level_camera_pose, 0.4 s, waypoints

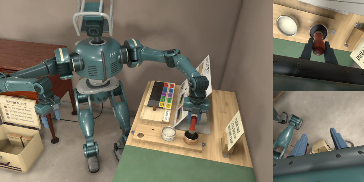R -405 732 815, -1 100 0, -52 0 -86, 60. L 274 706 789, 3 100 -3, 97 -3 -22, 29. Base. Camera 845, 0 56 83, 100 -1 0
R399683454499600500448500414060 L568676447503600497597497478029 B500500500

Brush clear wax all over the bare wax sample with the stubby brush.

L563668457503600497597497478000
